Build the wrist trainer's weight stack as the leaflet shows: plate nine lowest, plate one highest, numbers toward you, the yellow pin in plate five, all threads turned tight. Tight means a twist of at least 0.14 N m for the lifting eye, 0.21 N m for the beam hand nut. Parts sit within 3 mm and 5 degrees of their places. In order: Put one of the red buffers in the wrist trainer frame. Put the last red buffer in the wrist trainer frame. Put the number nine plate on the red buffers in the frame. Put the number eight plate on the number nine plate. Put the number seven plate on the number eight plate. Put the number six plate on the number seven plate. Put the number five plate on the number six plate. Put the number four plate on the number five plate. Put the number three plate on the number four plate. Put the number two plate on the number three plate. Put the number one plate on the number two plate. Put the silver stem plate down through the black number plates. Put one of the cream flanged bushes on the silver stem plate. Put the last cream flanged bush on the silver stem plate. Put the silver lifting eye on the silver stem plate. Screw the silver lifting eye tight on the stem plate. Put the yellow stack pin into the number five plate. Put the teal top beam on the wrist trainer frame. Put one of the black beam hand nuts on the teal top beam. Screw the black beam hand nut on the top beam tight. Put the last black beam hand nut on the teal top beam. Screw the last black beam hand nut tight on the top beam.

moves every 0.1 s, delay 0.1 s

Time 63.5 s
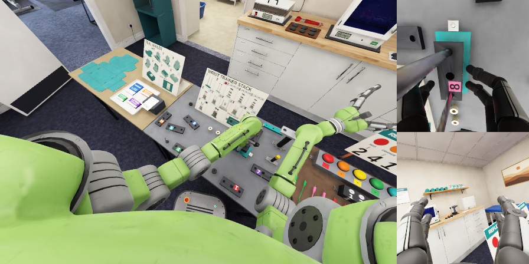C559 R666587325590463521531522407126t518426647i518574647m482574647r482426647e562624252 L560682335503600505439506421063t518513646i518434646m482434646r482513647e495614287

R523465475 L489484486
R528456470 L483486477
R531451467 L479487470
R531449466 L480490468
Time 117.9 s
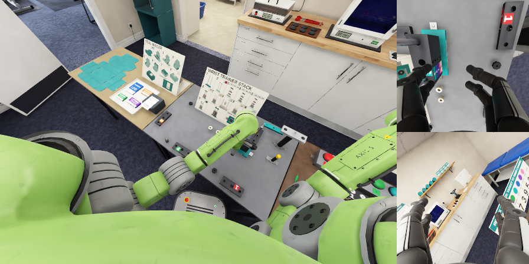C559 R683567309595511528511573432126t518426647i518574647m482574647r482426647e571601253 L543662321503600503439504421063t518513647i518434646m482434646r482513647e481612276

R474545526517503529500 L441512501498498502500e464513483
R473545526517504529500 L436514505
R474544526516506529500 L435515507498499502500
R475545525516507529500 L435515508499498501500
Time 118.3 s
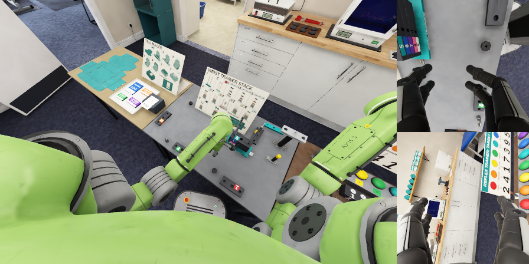C559 R673586321586540530476585454126t518426647i518574647m482574647r482426647e570600256 L520666322502600501440502420063t518513647i518434646m482434646r482513647e466617269

R475546525515509529500 L435516508499498501500
R474546526514510529500 L435517508499498502500
R475544525512511528500 L436518507499498502500
R477542524511511526500 L440518506
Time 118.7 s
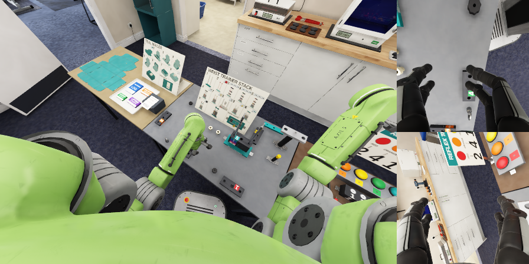C559 R662606332569565531438575478126t518426647i518574647m482574647r482426647e572600261 L494673326501600500442500418063t518513647i518434646m482434646r482513647e455620261

R480538521509511524500 L446519504500499501500
R483531517507510520500 L457520503501499501500
R485525514505508516500 L469521501502499501500
R489518509504506512500 L481520500
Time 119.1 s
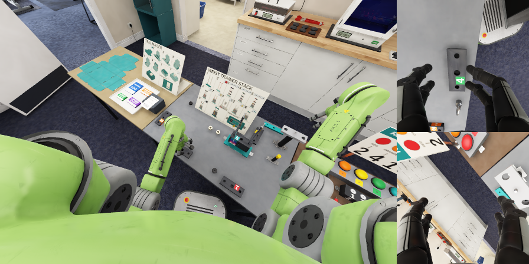C559 R654622341551581531416554498126t518426647i518574647m482574647r482426647e575599266 L474680328501600500444500417063t518513647i518434646m482434646r482513647e452623255

R493512506503504508500 L490518499
R496505502501502504500 L496511500
hold
R499499499
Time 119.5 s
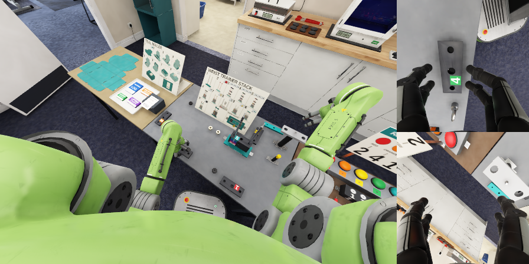C559 R651627343544584531411545503126t518426647i518574647m482574647r482426647e577600269 L471687328500600501444501417063t518513647i518434646m482434646r482513647e452625253

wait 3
R500499499 L500500499
hold
R500499499
hold
hold
L499506499
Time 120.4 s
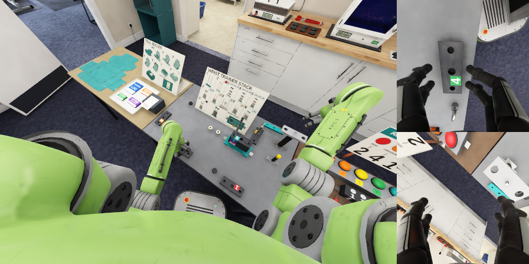C559 R652627343544584531411545503126t518426647i518574647m482574647r482426647e577599269 L471687328500600501444501417063t518513647i518434646m482434646r482513647e452625253

L500512499
L500514499
L500511500
L499509499
